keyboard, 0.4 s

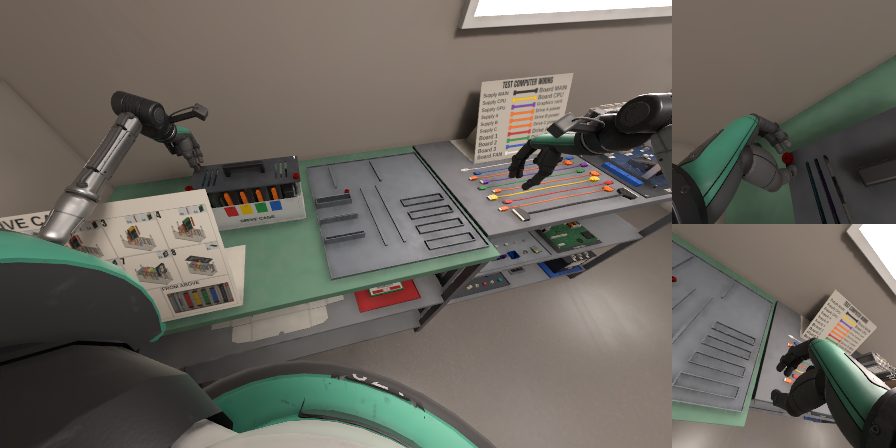R 433 336 418, 1 100 -1, 2 1 100, 28, tips 15 25 124, 24 68 125, 7 68 125, -10 40 66, -21 39 60. L -413 386 560, -1 100 0, 34 0 -94, 25, tips 15 -26 124, 24 -67 125, 6 -66 126, -10 -40 62, -22 -40 56. Base. Head 17 49. Camera 573, -1 77 64, 100 1 0

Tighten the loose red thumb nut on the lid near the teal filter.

L> a2 f2 w1 i1 q50 x12 thumb 0 -5 0 index 0 7 0 middle 0 8 0 ring 0 0 5 little 1 1 2
